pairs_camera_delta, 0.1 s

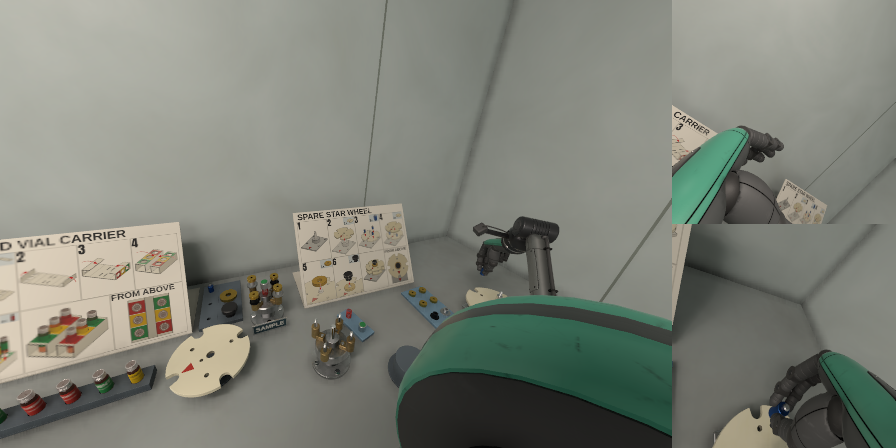R 460 141 694, -4 89 45, 26 -42 87, 6, tips 15 37 123, 25 56 124, 6 59 124, -10 43 55, -22 42 51. L -387 16 147, 85 -19 49, 51 55 -67, 96, tips 15 12 123, 21 -106 124, 4 -106 125, -13 -107 122, -28 -104 102. Base. Head -46 22. Camera 1387, 5 -91 -41

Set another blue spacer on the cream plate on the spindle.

R: position x=+21 y=+44 z=+22 rotation rx=-2.1 ry=+0.9 rz=+1.5 grip=-5 thumb thumb_x=+3 thumb_y=+23 thumb_z=-10 index index_x=-3 index_y=-11 index_z=-4 middle middle_x=+0 middle_y=-13 middle_z=-7 ring ring_x=-1 ring_y=+0 ring_z=+1 little little_x=+1 little_y=-1 little_z=+1 | L: position x=+0 y=+0 z=+0 | base forward=+0 left=+0 turn_left=+0.0
